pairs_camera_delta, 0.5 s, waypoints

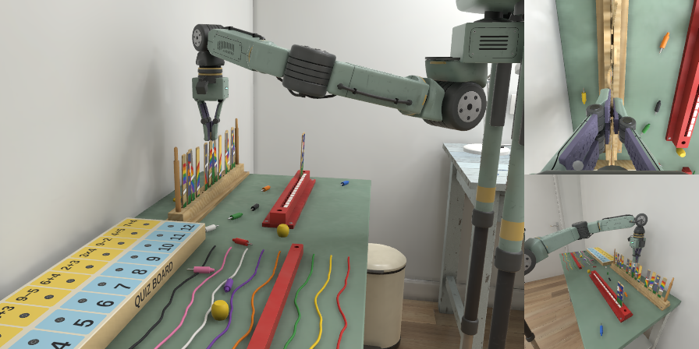R -134 -108 1350, 0 97 24, 98 5 -21, 2. Base. Camera 1145, 0 -97 -23

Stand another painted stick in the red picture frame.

position x=+76 y=-24 z=+7 grip=-2 | base forward=+0 left=+0 turn_left=+0.0
